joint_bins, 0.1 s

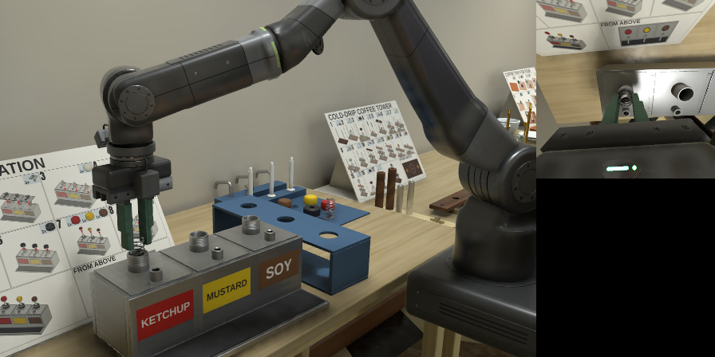R joints -63 51 56 0 73 62, 408 535 168, 0 0 -100, 0 -100 0, 22. Torso joints 438. Base. Camera -300 997 503, 66 -70 -28, -73 -69 1

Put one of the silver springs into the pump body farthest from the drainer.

128 128 128 128 128 128 43 128 128 128 128
